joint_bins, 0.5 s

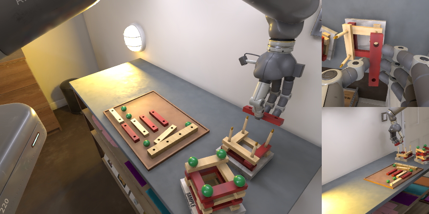R joints -22 64 -11 52 -23 85 -34, 739 181 168, -7 -16 -98, 90 42 -14, 17, tips 0 -22 176, 30 19 178, 0 19 178, -30 18 179. Torso joints 848. Base. Camera 366 -195 531, 12 79 -60, 98 -20 -6

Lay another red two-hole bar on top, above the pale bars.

117 107 123 175 133 74 159 4 128 128 128 128 128 128 128 128 128 128 128 128 128 128 128 128
